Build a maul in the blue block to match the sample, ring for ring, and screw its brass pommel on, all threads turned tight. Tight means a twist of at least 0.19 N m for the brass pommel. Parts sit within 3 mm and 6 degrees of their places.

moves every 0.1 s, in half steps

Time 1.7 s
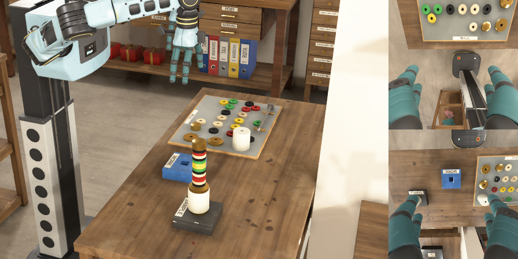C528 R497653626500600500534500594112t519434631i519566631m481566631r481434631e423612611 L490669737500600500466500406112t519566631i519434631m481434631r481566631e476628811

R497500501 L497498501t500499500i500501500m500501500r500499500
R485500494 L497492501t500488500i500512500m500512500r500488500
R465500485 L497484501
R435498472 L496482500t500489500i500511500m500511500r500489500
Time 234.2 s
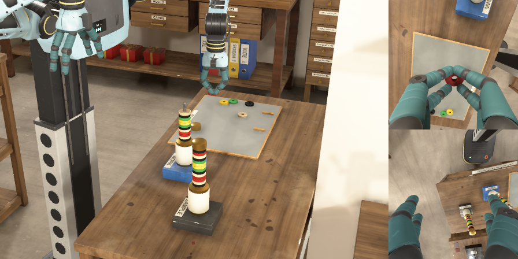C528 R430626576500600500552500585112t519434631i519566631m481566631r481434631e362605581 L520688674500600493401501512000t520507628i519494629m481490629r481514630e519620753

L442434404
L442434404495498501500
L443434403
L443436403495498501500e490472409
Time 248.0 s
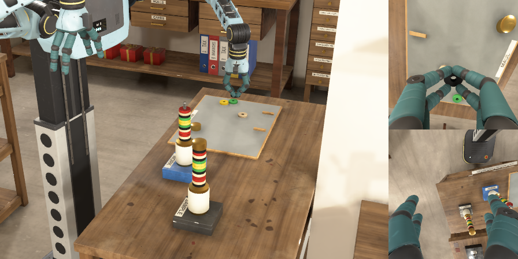C528 R430626576500600500552500585112t519434631i519566631m481566631r481434631e362605581 L541709714500600497401500514000t520505628i519492628m481489629r481512630e509625779

L443440398
L443440398496498502500
L443440398495498501500e529486441
L443440398495498501500e530478432
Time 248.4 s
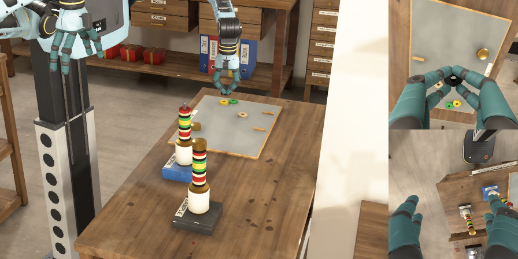C528 R430626576500600500552500585112t519434631i519566631m481566631r481434631e362605581 L529697694500600494401500513000t520505628i519492628m481489629r481512630e514623770

L443440398
L442440400496498502500
L443440398495498501500
L442440400
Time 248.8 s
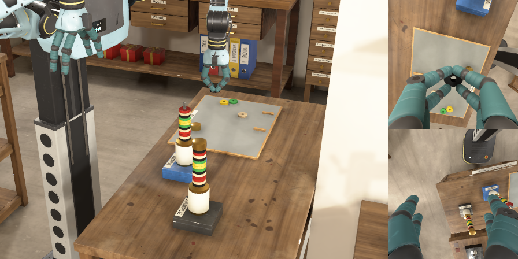C528 R430626576500600500552500585112t519434631i519566631m481566631r481434631e361605581 L519686675499600492401500512000t520505628i519492628m481489629r481512630e518620757

L443440398495498501500
L442440400e506478405
L445440399495498501500e500474401
L444442401e493470404
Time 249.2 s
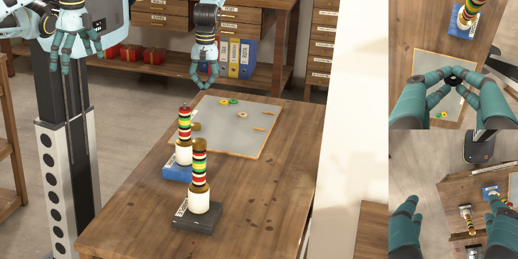C528 R430626576500600500552500585112t519434631i519566631m481566631r481434631e361605581 L509676657499600491401500511000t520505628i519492628m481489629r481512630e520616740

L444442401496498500500
L447446403496498500500
L450456407
L459470419
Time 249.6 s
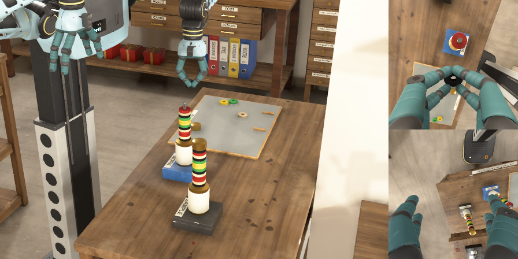C528 R429626576500600500552500585112t519434631i519566631m481566631r481434631e361605581 L501668641499599489400500509000t520505628i519492628m481489629r481512630e516612722

L471484437496500500500
L483494458
L491498476
hold
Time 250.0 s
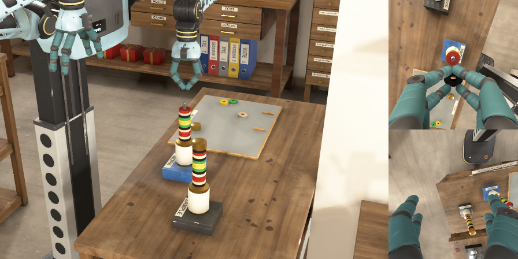C528 R429626576500600500552500585112t519434631i519566631m481566631r481434631e362605581 L497666631499599488400500509000t520505628i519492628m481489629r481512630e512611713

L498498499
hold
hold
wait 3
L500500507
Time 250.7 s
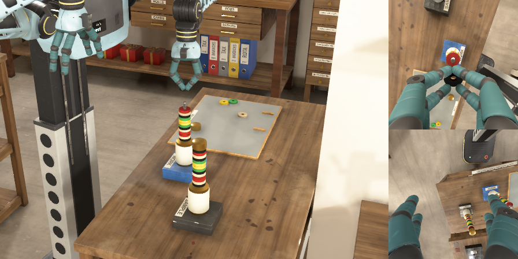C528 R429626576500600500552500585112t519434631i519566631m481566631r481434631e361605581 L497666631499599488400500509000t520505628i519492628m481489629r481512630e512611713

hold
hold
hold
hold
L497510477
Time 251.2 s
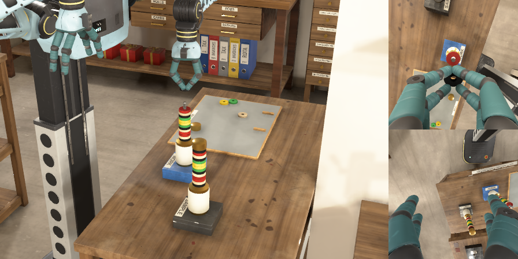C528 R429626576500600500552500585112t519434631i519566631m481566631r481434631e361605581 L497666631499599488400500509000t520505628i519492628m481489629r481512630e512612713

L495520456
L494526458
L497524477
L500520496
